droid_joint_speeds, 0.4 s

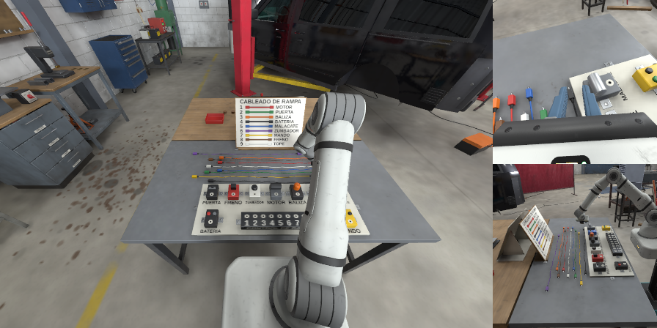R joints 12 44 101 -64 62 -42, 550 -284 943, -20 -77 -61, -97 25 1, 24. Torso joints 528. Base. Head 0 46. Camera 4 150 1561, 70 0 -72, 0 -100 0

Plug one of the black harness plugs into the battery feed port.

[0.03, 0.20, -0.02, -0.33, -0.03, 0.21, 0.78, 0.000, 0.000, 0.000, 0.000, 0.00, 0.00]
